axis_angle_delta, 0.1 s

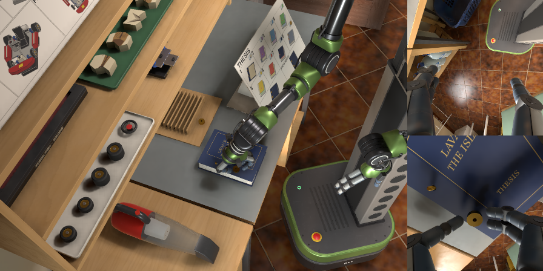R 509 34 54, -4 -2 -100, -99 -15 5, 35, tips 0 -27 129, 12 25 130, -12 26 130. L 137 223 118, 28 1 -96, -96 -3 -28, 126, tips 0 75 145, 12 -74 147, -12 -74 147. Base. Camera 670 798 1485, -4 -55 -84, -98 19 -8

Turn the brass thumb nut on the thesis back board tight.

right position: 0.3 0.1 0.1; rotation: 0.06 -0.10 0.99 11.6; gripper: 3.6; thumb: 0.0 0.0 0.0; index: 0.0 0.0 0.0; middle: 0.0 0.0 0.0
left position: 0.0 0.0 0.0; rotation: 0.98 0.19 0.02 0.1
base: 0.0 0.0 0.0
